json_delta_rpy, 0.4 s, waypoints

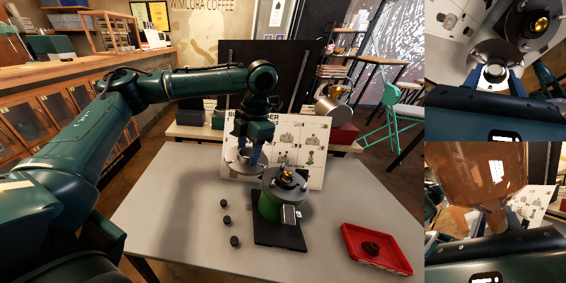R 478 -301 312, 17 98 1, 98 -17 0, 42. L 452 117 246, 0 1 -100, -65 -76 -1, 54. Base. Head 29 35. Camera 107 42 525, 72 39 -57, 48 -88 0

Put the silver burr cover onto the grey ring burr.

{"right": {"position": {"x": -0.4, "y": 0.0, "z": 0.9}, "rotation": {"roll": 0.1, "pitch": -0.1, "yaw": 0.0}, "grip": 0.29}, "left": {"position": {"x": 30.6, "y": -106.0, "z": 1.0}, "rotation": {"roll": -0.4, "pitch": -0.3, "yaw": 0.0}, "grip": 0.41}, "head": {"pan": -0.1, "tilt": -0.1}}
